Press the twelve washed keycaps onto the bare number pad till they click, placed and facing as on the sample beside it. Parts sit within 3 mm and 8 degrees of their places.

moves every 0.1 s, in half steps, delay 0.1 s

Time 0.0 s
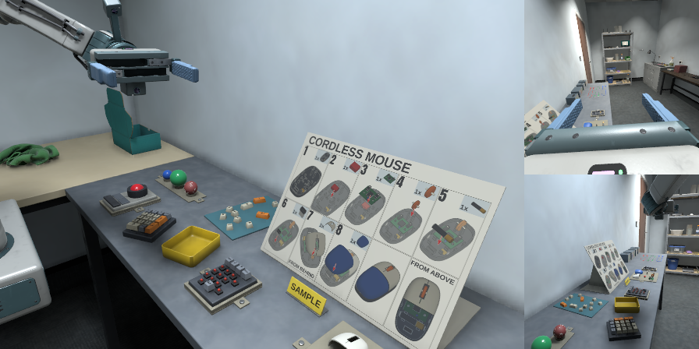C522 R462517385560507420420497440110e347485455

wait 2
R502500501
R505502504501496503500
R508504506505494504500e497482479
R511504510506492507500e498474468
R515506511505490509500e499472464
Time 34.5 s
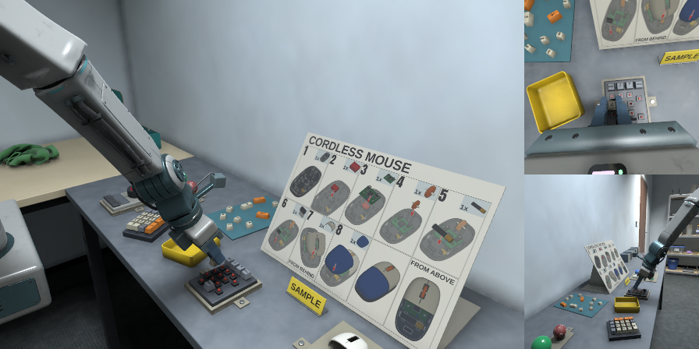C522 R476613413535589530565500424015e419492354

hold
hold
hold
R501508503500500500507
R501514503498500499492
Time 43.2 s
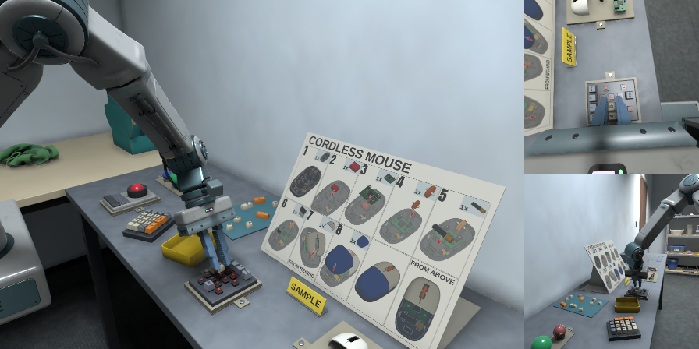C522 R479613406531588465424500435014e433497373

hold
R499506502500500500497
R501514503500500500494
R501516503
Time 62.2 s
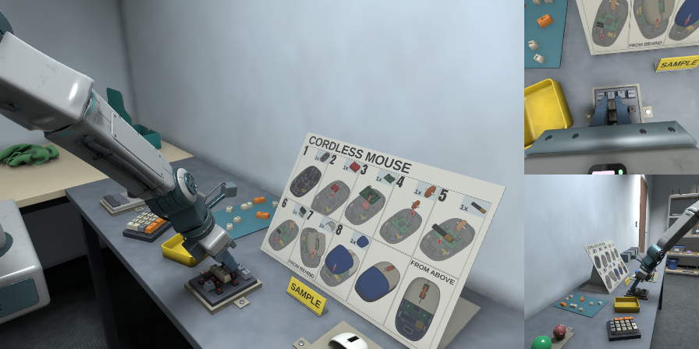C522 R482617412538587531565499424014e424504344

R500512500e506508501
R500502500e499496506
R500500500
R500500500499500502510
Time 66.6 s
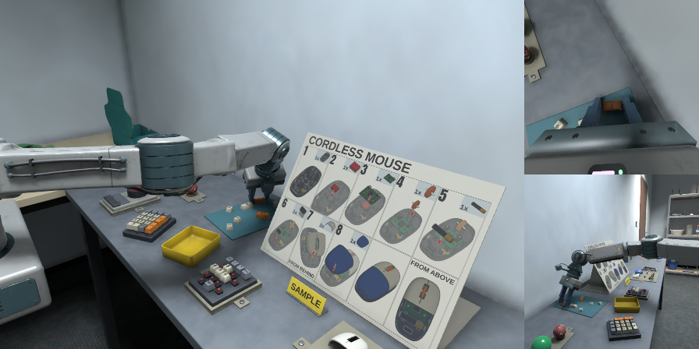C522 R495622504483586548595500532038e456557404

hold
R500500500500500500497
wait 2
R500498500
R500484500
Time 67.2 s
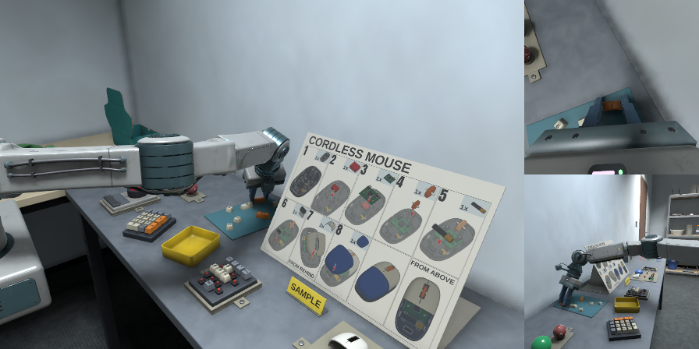C522 R495622504483586548595500532033e456557404

R500470500
R500470500
R500480500
hold
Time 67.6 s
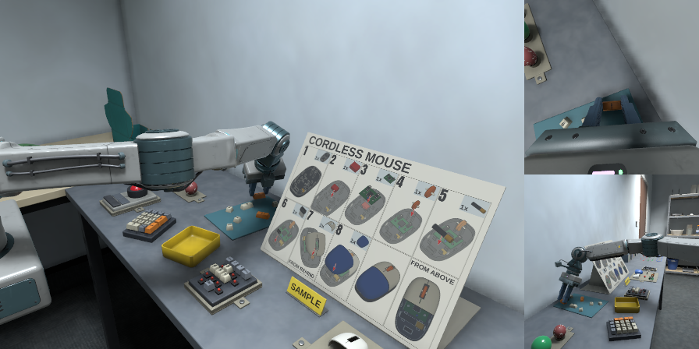C522 R495618504483586548595500532033e456555404

hold
hold
R500486491500506500500
R497470479500516500500
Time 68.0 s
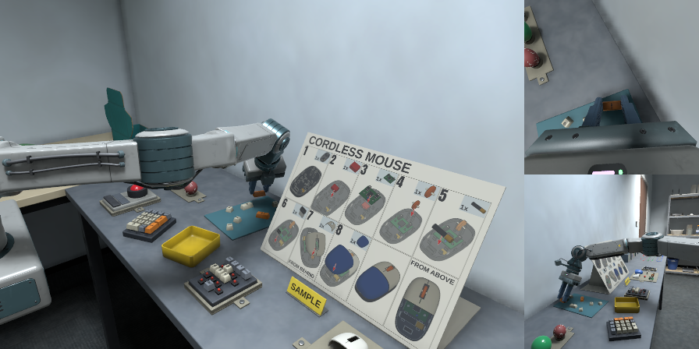C522 R495617504483586548595500532033e456554404

R497464461501528498500
R496470447500540500500
R493476435500550500500
R491478425500556500500
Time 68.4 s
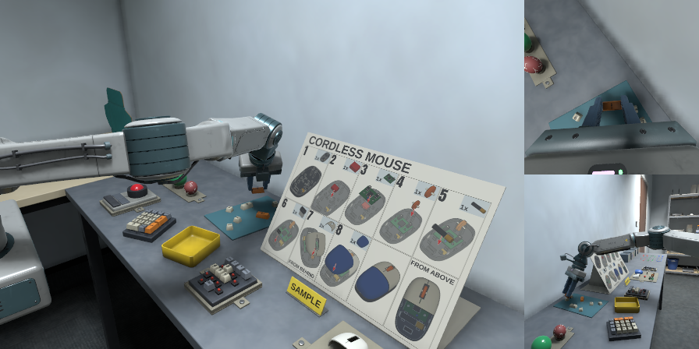C522 R495611497493586550599500514033e456545392

R489482420500558500500
R491486421500558500500
R491490421500558500500
R491490421499560502500
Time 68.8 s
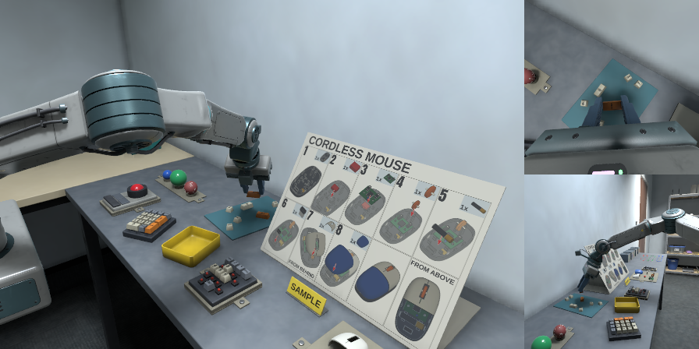C522 R493607481514586549596499473033e450525377

R491492421499560502500e444390511
R491494421500560500500e441398525
R490496418500560500500
R490494418502560501500
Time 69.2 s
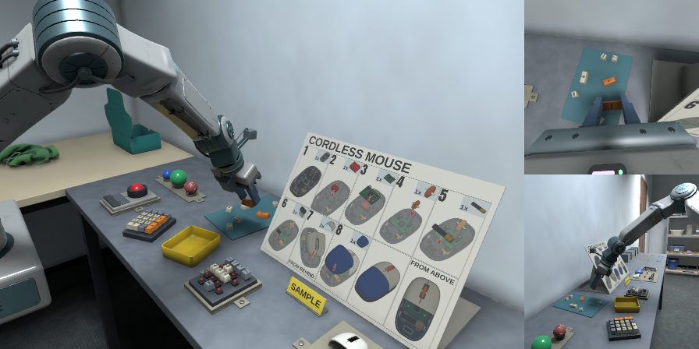C522 R491605464533586539577499436033e438502379

R490496418502560501500
R490500418499560502500
R490502418499560502500e484486483
R489500420500560500500e486488482
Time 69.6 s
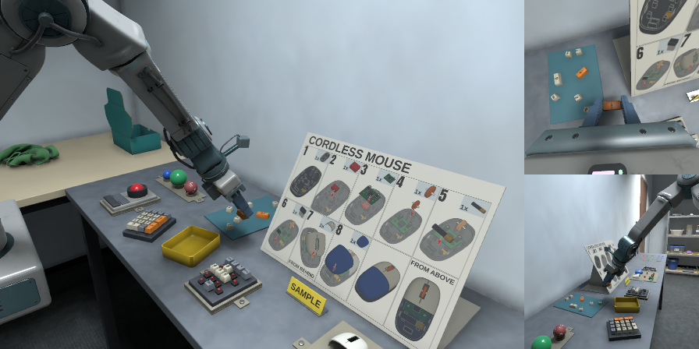C522 R489604447546586523544500410033e430491381

R489502417500562500500e486490487
R489502417500560500500e487490494
R487504416500560500500e491492496
R487506416500560500500e494494495
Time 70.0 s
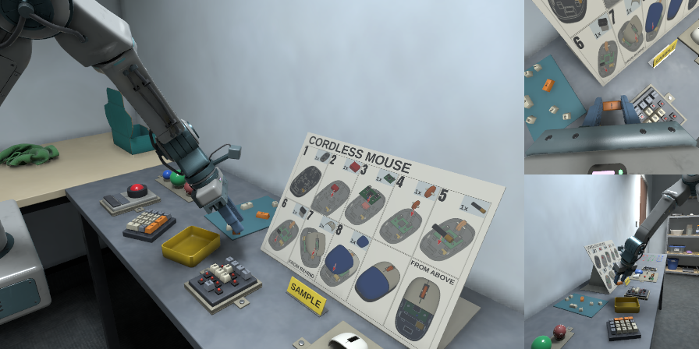C522 R486605430551586501502501400033e427489377

R486510418499560502500e497500496
R486510418497560501500e500502496
R486512418498558499500
R485516420500558500500
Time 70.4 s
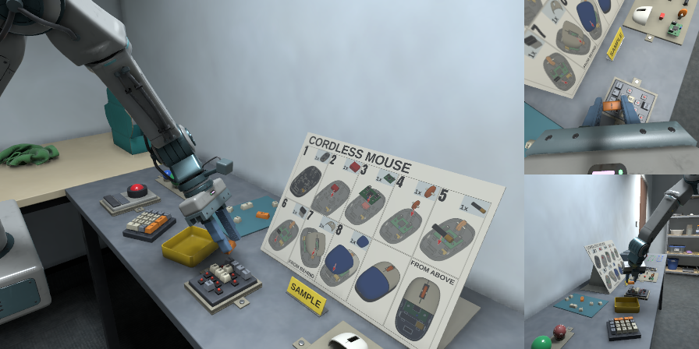C522 R483606410546586477455501411033e426489376

R487518430500550500500
R489520444499540502500
R492520461499528502500
R496520476500518500500
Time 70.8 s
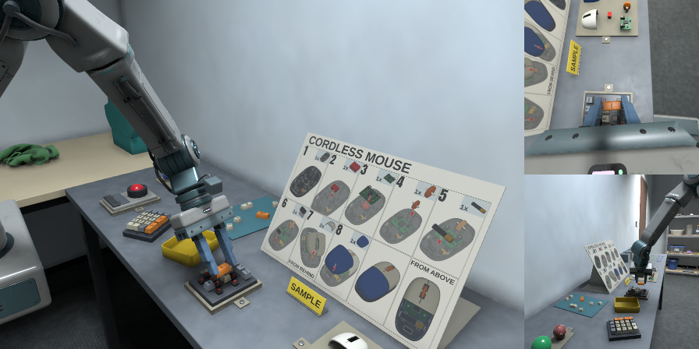C522 R480610398537586464430501429033e427490374

R499514488
R499508497500502500500
hold
hold
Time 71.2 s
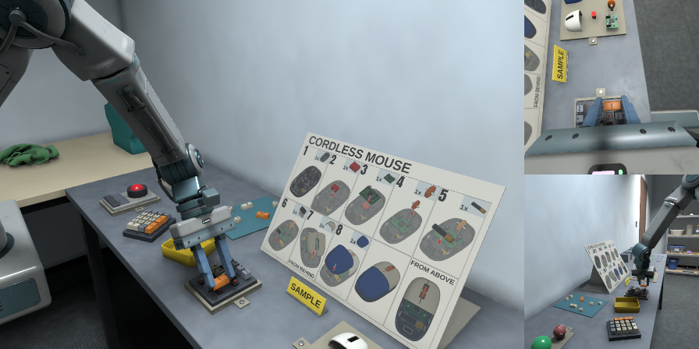C522 R480613394534586462424501435033e429492374

hold
R498506499500500500497
R498514499500500500493e511512496
R497516501e513516495
R500514500
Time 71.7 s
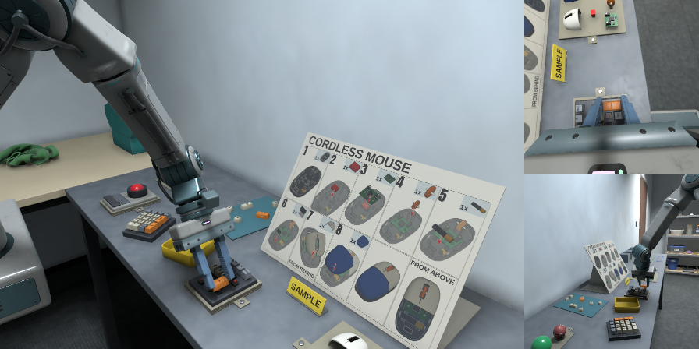C522 R479614394534586462424501435033e430493374

R500514500
R500516500
R500518500
R500526500
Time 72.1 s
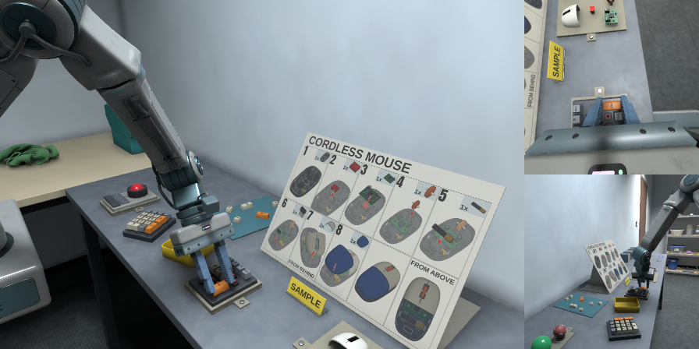C522 R479617394534586461424501435033e432495373

R500526500
hold
hold
R500512500
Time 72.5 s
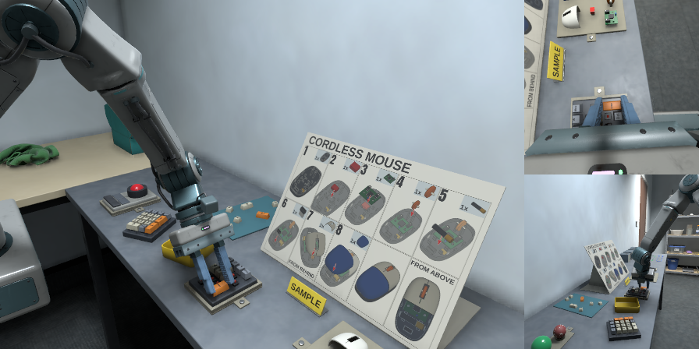C522 R479617394535585461424501435033e432496374

R500502500
R500498500
R500498500500500500510
R500498500500500500508
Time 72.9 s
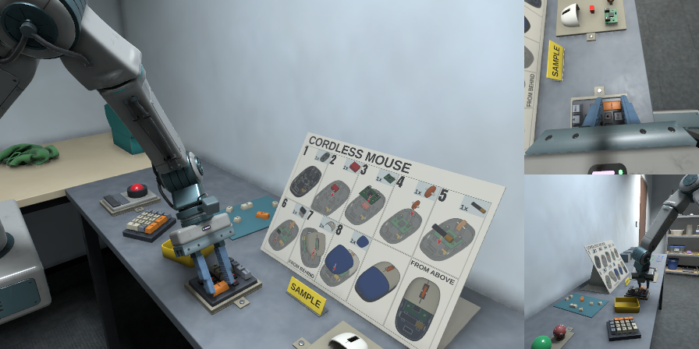C522 R479617394534586462424501435033e431495374

hold
hold
R500496500
R500480504
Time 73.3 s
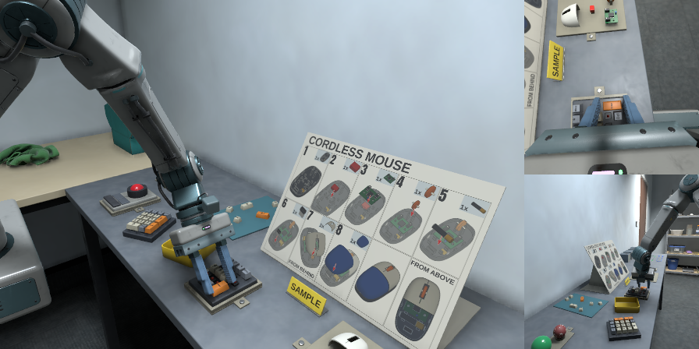C522 R479617394534586462424501435041e431495374

R501462516500496500500
R505456545500482500500e479476512
R510460578500470500480e487482523
R515470604500460500500e500492533
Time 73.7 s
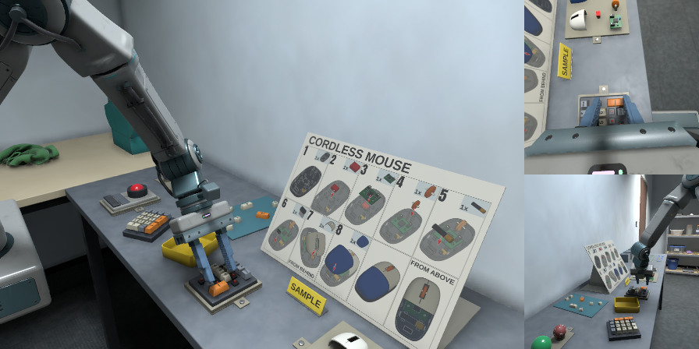C522 R480609401537586464430501429041e427490376

R519478622498452499500e510502540
R525486629498448499500e519512540
R531490630500448500500e524518538
R536494628502448501500e528524535
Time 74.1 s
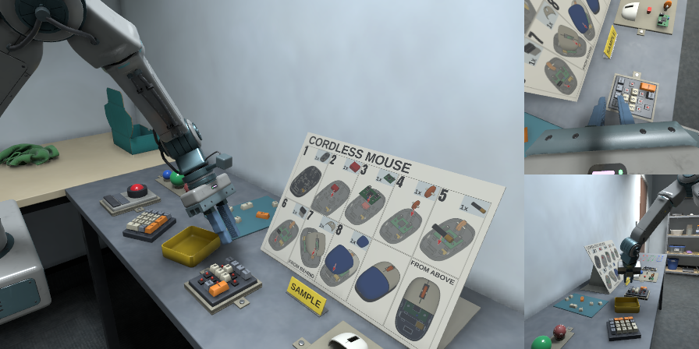C522 R484605423546586476453500412021e430491383

R539498627500446500500e530532534
R543502624500446500500e533540533
R548506623501448498500e536544532
R553510621503448499500e539552534
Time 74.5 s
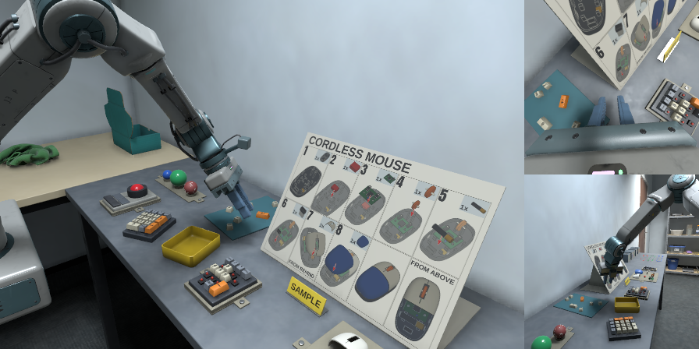C522 R492605449551586494490499401021e436497390

R557514618503448499500e539560534
R560520615500448500500e541572535
R563524610500450500500
R558532592501458498500
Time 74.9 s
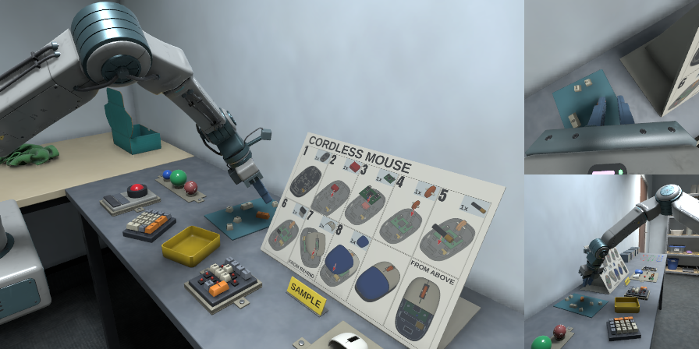C522 R504607474549586513527499404021e444510398

R549536570503466499500
R530534543503478499500
R518530522503488499500
R507518508
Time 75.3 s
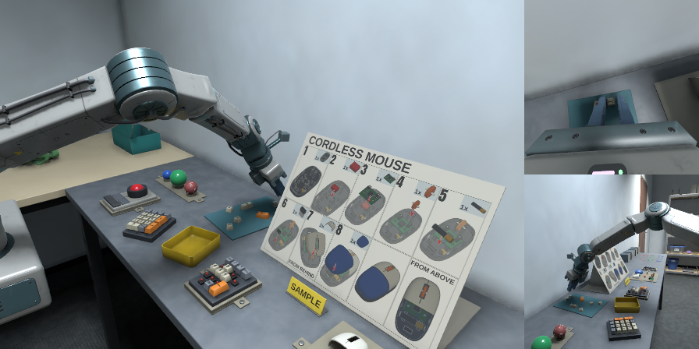C522 R514614489545586525550500413021e450525404

R504510502
R501502498500500500500
hold
hold
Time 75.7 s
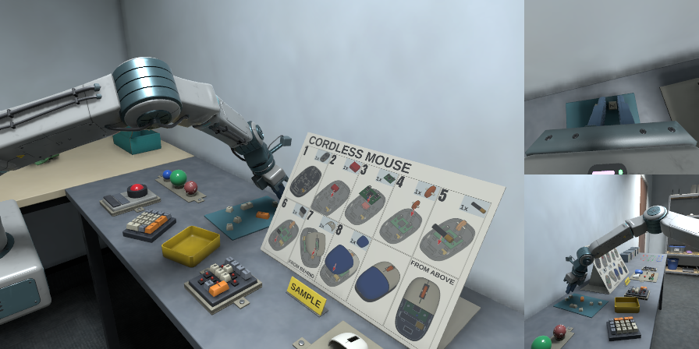C522 R515617490544586527552500414021e451527405

hold
R500512500
R500524500
R500524500
R500516500
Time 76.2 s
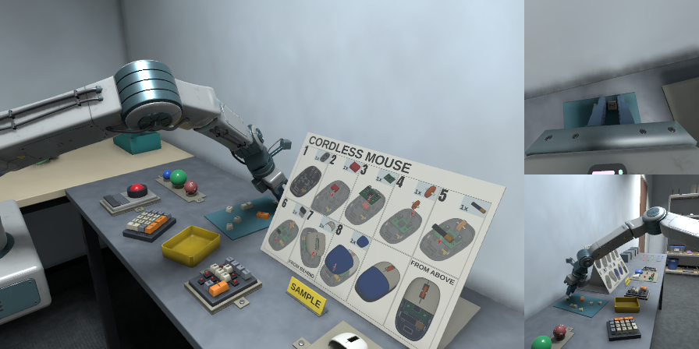C522 R515620490544586527552500414021e451528406

R500508500
hold
hold
R500498500500500500497
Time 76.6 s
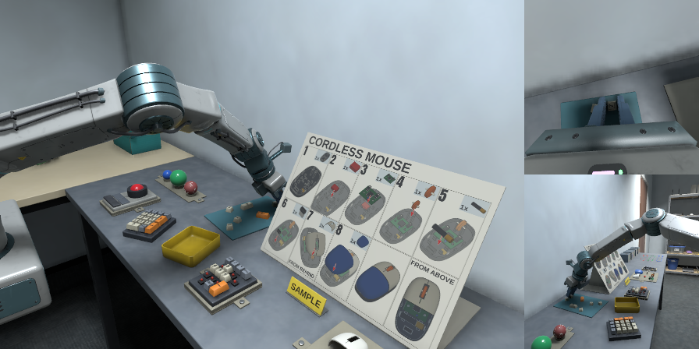C522 R515621490544586527552500414021e452530406

R500500500500500500496
hold
R500500500500500500497
hold
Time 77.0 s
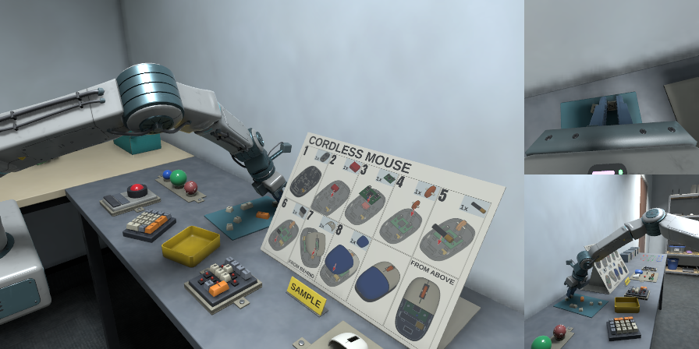C522 R515621490544586527552500414014e452530406

hold
R500496500
R500482500
R500470500
R501472498
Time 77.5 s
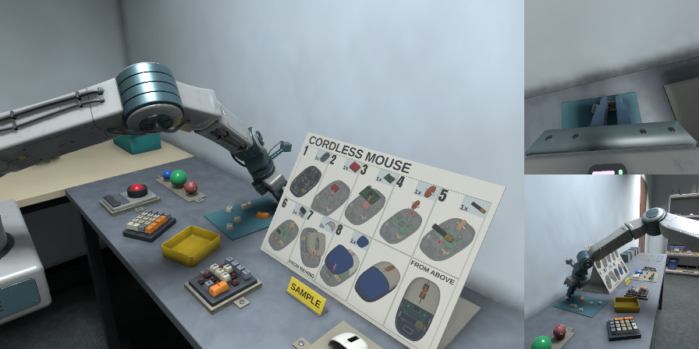C522 R515620490544586527552500414014e452529406

R499484497
R500492500
hold
hold
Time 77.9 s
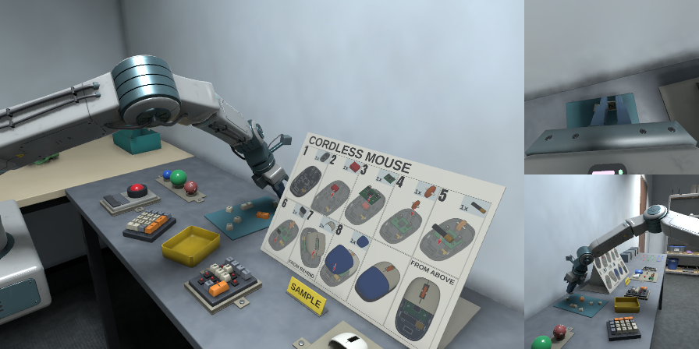C522 R515616490544586526552500414014e451526405

hold
R494482488500506500500
R490466475500512500500
R479458450500524500500e483446476
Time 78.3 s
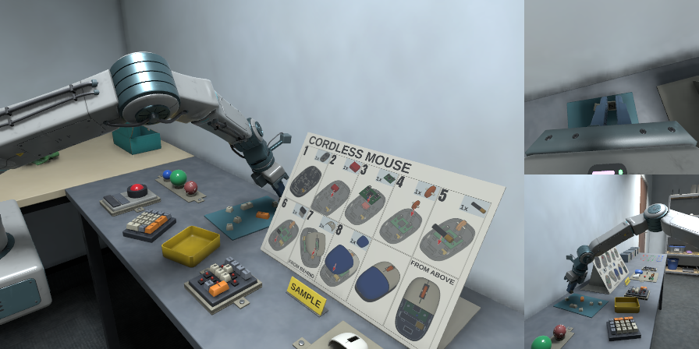C522 R514614489545586525549500413014e451525405

R469466430500536500500e476438471
R462472409500548500500e470430470
R456476397500554500500e465430472
R452482391500558500500e464436474
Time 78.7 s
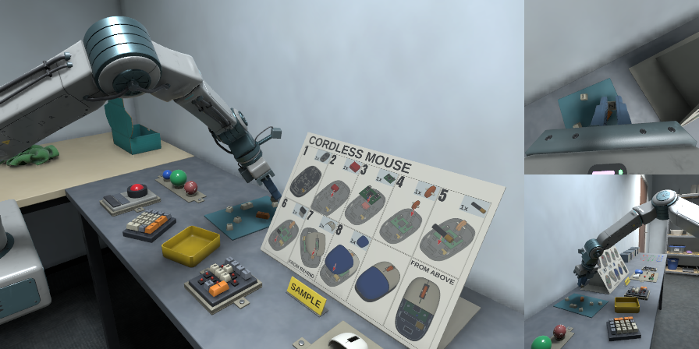C522 R507607473551585513524500403014e446512399

R450490390499558502500e466446477
R451494388499558502500e470454479
R451498388497558501500e473460478
R449502387497560501500e475468479
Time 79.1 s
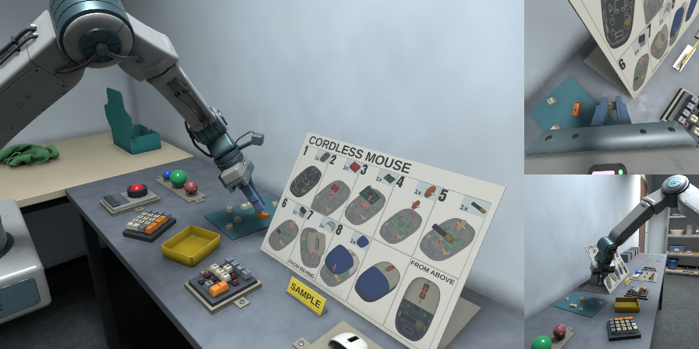C522 R496604448551585489478501402014e437498393

R449506389500560500500e477474478
R449510389500558500500
R450516392499556502500
R456522406499550502500
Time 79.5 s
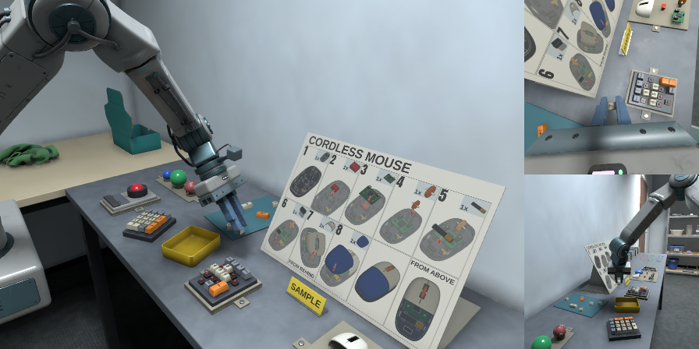C522 R486606428544585472444501417014e433494389

R465526426499540502500
R477526451499528502500e509512486
R487524472500516500500
R493518488
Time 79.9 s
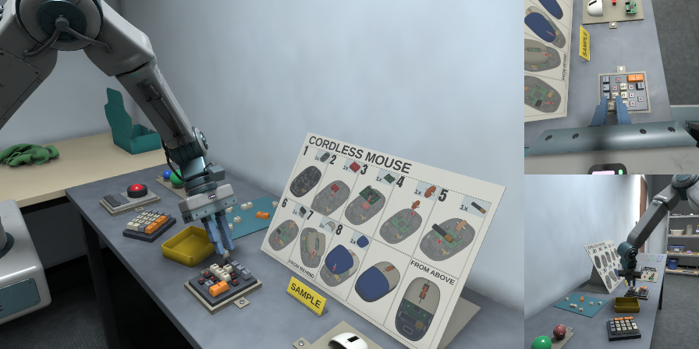C522 R480612414534586461424501435014e433494385

R497508496500502500500
R500502500
hold
hold
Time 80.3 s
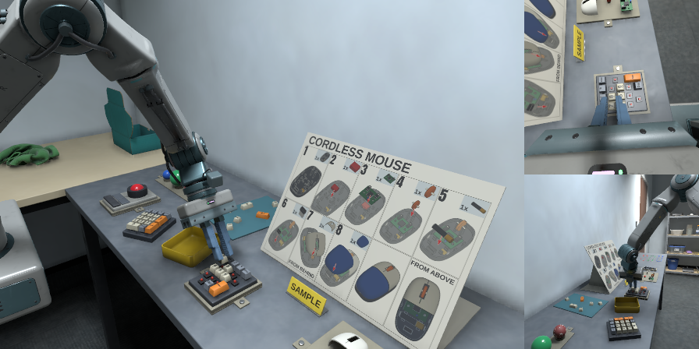C522 R479613413534586461424501435014e434495385

hold
R500508500
R498514499
R499514502499500502500
R499508502
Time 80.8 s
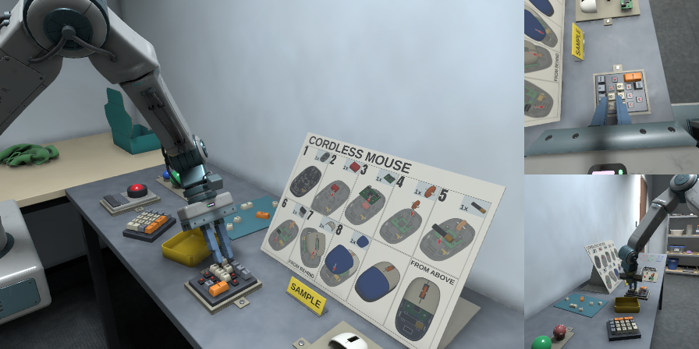C522 R479614413534586461424501435014e434496385

hold
R500500500500500500504
R500500500
hold
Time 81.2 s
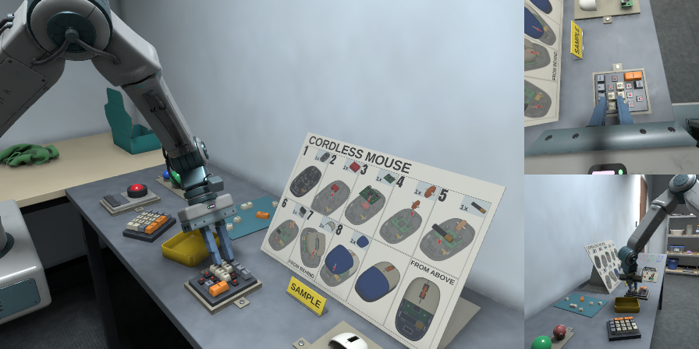C522 R479615413533586461424500435018e435497386

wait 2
R500496500
R500492500
R500492500
hold
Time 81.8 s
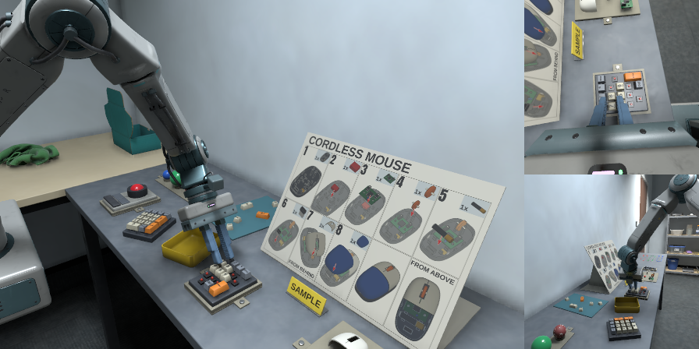C522 R479614413533586461424500435018e435496386

hold
hold
R497500501501500498482
hold
R498504499
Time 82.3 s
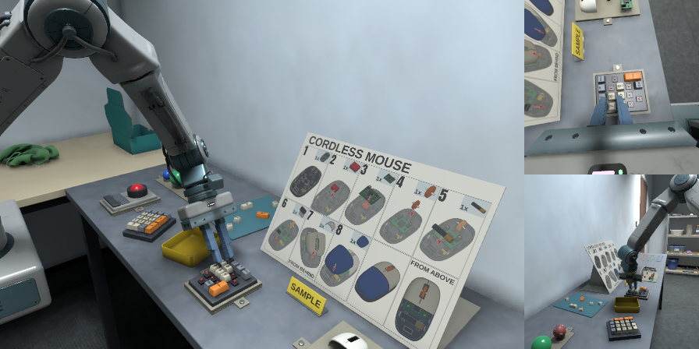C522 R479614413534586461424500435004e434496386

R500508500
R500514500
R500516500
R500522500
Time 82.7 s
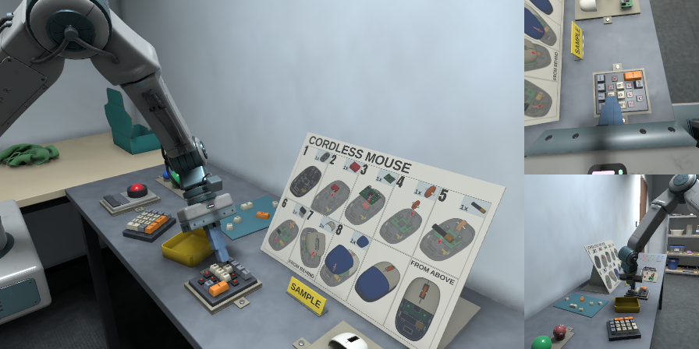C522 R479615413534585461424501435000e435496386

R500528500499500502500
hold
hold
R500506500
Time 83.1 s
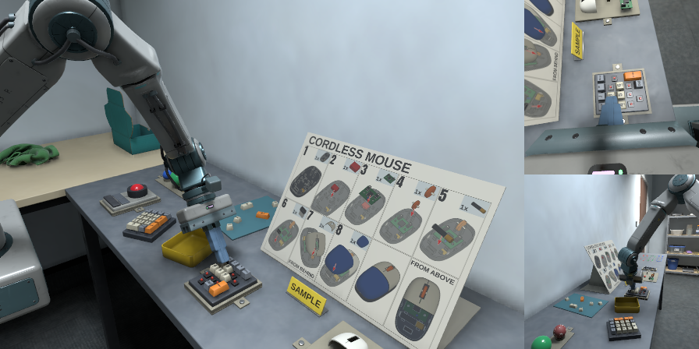C522 R479615413535584460424501435000e436497387

R500484504503496504500e488488488
R503464526503484504500
R506450552502470501523
R511458580502456501500
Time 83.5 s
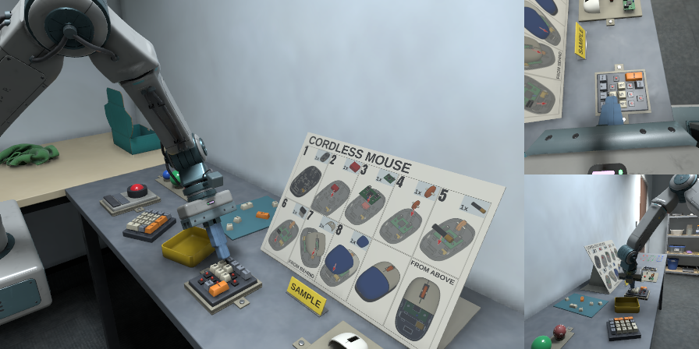C522 R479612415535585462427500432000e433495386

R513472599500448500500
R515484604500444500500e505504522
R514490606500442500500e511510519
R514494606502442501500
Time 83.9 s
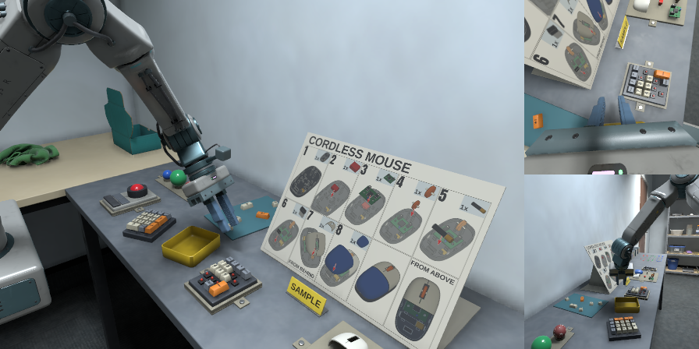C522 R482605434546586477455500411023e431492391

R512498605501444503500
R511502607501444503500
R511504607502442501500
R512508605500442500500e526534519
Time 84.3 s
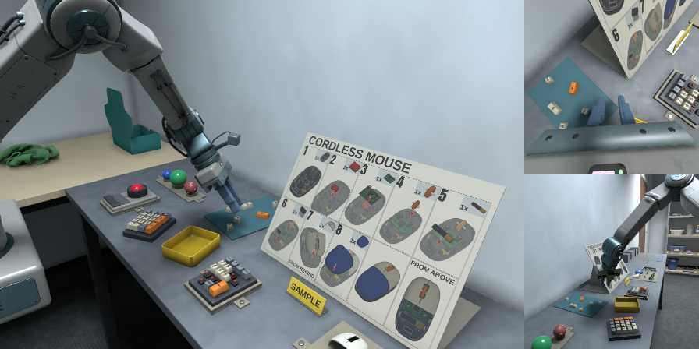C522 R484605456550586497494499400023e435496395

R510512604500442500500
R510520604502442501500
R509526602502444501500
R509532588500452500500
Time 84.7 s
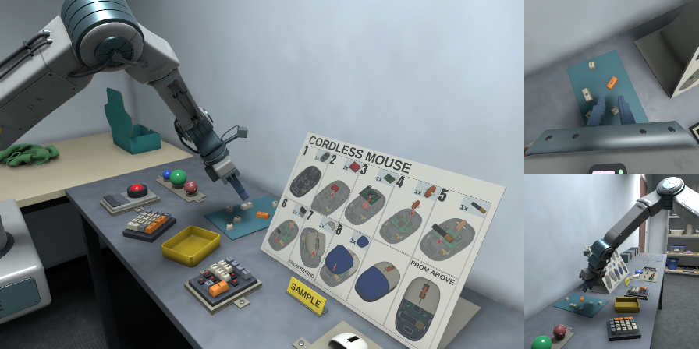C522 R487607478547587517536499407023e440504400

R507536570500462500500
R504534544500476500500
R503530521500486500500
R500518509
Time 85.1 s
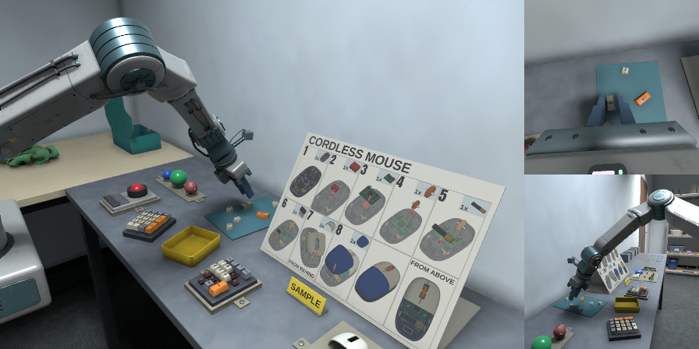C522 R488614493540587529560499420023e445514406

R499510502
hold
hold
hold
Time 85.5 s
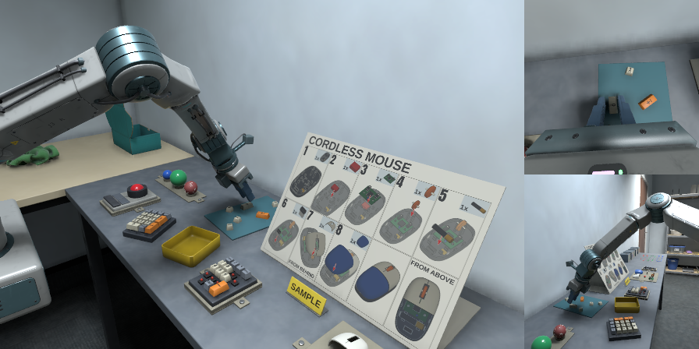C522 R488617494539587530562499422023e446516407

R503510499502500501500
R503522499e509520500
R503524499e509522500
R500518500
R500510500
